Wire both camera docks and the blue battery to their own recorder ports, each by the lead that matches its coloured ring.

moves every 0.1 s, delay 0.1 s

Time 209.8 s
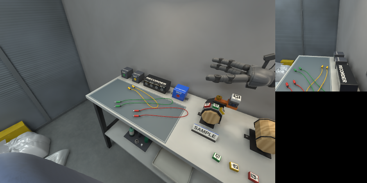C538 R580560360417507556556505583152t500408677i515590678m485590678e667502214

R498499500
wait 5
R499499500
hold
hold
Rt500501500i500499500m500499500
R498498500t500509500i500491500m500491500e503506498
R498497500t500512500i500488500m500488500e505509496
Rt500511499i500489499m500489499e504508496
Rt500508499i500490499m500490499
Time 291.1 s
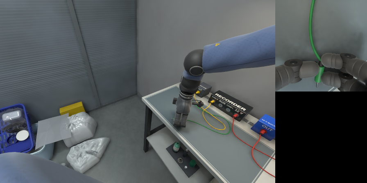C538 R554631351500600500470500404001t500486658i515509659m485511660e621490282

R512465498503515500500t500519488i500485491e512484477
R519468498510526500500m500483491e523487468
R523478497517533501500t500521486i500483490m500482490e532496464
R525487497522536503500t500522485i500482489m500481489e539504461
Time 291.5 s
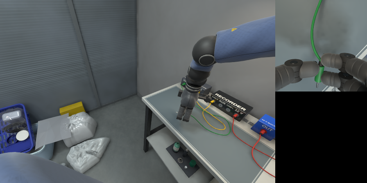C538 R561619350502600510446509417001t500486659i515509660m485510660e630485270

R525491497525535504500e537508464
R526494497525535507500m500480488e534512467
R527496498522535509500e531513471
R530498499514537512500e525514477
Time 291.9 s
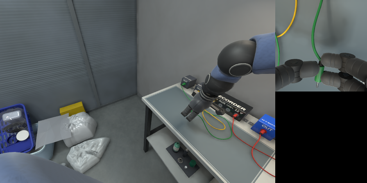C538 R572616350507591541411525461001t500486659i515509660m485510660e643488256

R531499501506538515500e520513482
R531499503497537516500e512510490
R529501503488536515500e505507500
R527501504480535513500e496506513
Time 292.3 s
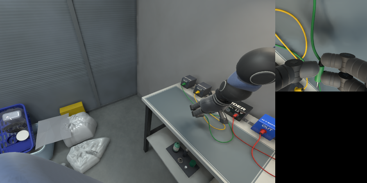C538 R585616351511591540401506514001t500486659i515509660m485510660e648492252

R525502505475535512500e488507525
R525503506472535509500e481507536
R526505506473534506500e469498541
R530508507479531502500e472498535
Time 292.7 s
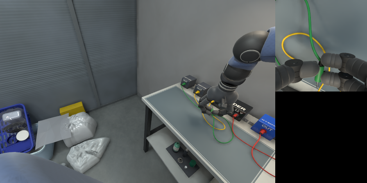C538 R596618351506600501419504559001t500486659i515509660m485510660e641493264

R533511507487526499500e479500525
R534514507493516498500e487500516
R530515507e494503510
R520512506e500507506
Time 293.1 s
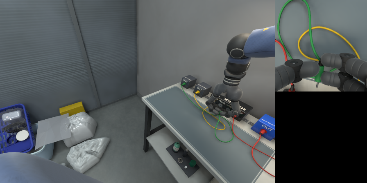C538 R610623353502598482441516579001t500486659i515509660m485510660e635493271

R511509504e502508503
R504503503501500499500e501505502
Re500502501
hold
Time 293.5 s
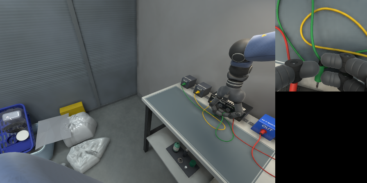C538 R615627355503598483441516580001t500486659i515509660m485510660e635494271

hold
R502499504
R505499508
R507499509500501499500
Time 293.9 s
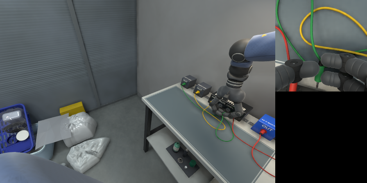C538 R616627356503598483441516579001t500486659i515509660m485510660e635495272

R507499507
R506499505
R506499504501500500500
R505499503
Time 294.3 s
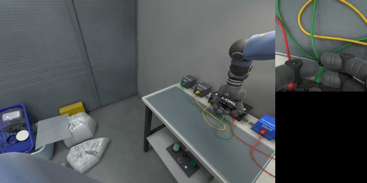C538 R619627359504598483442516580001t500486659i515509660m485510660e634495273

R504499502
hold
hold
hold
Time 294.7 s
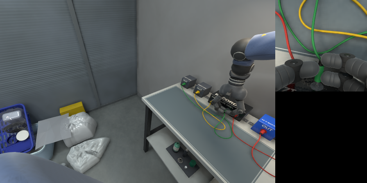C538 R621627359503599484442515580001t500486659i515509660m485510660e635496273

R501499502
R503499503
R504499503499501500500
R504498504
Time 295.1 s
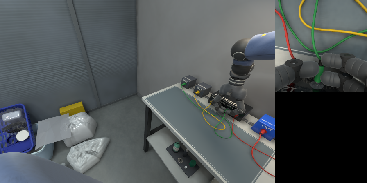C538 R622627360503599483443516580001t500486659i515509661m485510660e635496274

R504499504500500500500
R506499504
R507498504
R507498505
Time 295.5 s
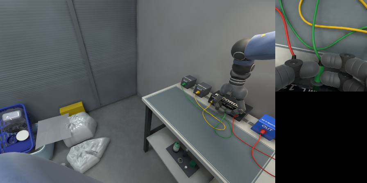C538 R623627361503599483443515580001t500486659i515509661m485510660e635497275

R505499504
hold
hold
R501499501
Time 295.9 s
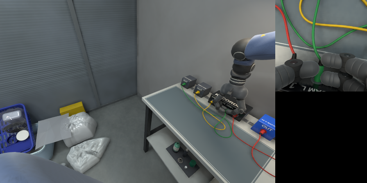C538 R624627361503599483442515580001t500486659i515509661m485510660e635497275

R498499499
hold
hold
hold
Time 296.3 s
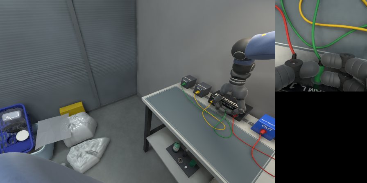C538 R623627361503599484442515580001t500486659i515509661m485510660e635496274

Rt500516489i500489492m500487492
R499499500t500503496i500502497m500500497
Rt500493499i500511499m500510499e498501503
Rt500491500i500512500m500511500
Rt500491502i500510501m500511501
